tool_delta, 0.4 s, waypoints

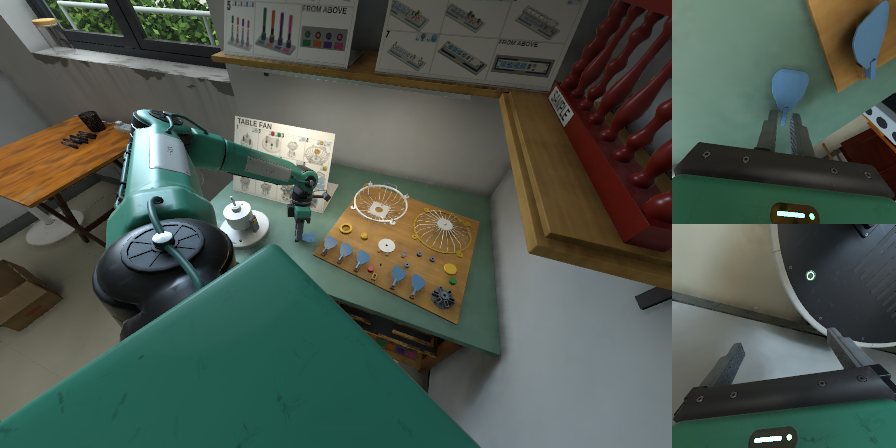R 119 1036 -390, -1 100 1, -8 -1 100, 110. L -133 664 532, -15 91 -39, 30 -33 -90, 17. Base. Head 46 49. Camera 1471, 0 75 66, 100 0 0

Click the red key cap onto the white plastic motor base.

R500500500 L500516474502502492500 B500500500 E499500
